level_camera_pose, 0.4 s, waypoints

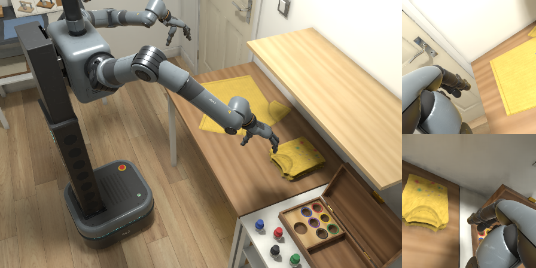R 256 1042 949, -1 100 0, 100 1 -2, 96, tips 17 -13 122, 29 106 123, 6 107 125, -18 107 121. L -84 975 1572, 0 100 0, -84 0 -54, 96, tips 17 13 122, 29 -106 123, 6 -107 125, -18 -107 121. Base. Camera 1300, 2 72 69, 100 -3 0
R564761487499600500600501498096t500500500i500500500m500500500r500500500 L479744643500600500416500446096t500500500i500500500m500500500r500500500 B500500500

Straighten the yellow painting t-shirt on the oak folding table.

R564785487499600500600501498096 L479768643
